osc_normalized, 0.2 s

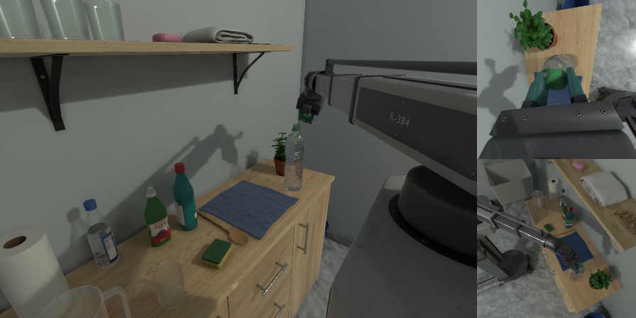R 531 -608 360, 31 -39 -87, -95 -17 -26, 35. Base. Camera 109 359 608, 59 -70 -39, -77 -63 -4

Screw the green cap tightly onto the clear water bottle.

[0.060, 0.142, -0.026, -0.032, 0.162, 0.312, 1.00, 0.000, 0.000, 0.000]
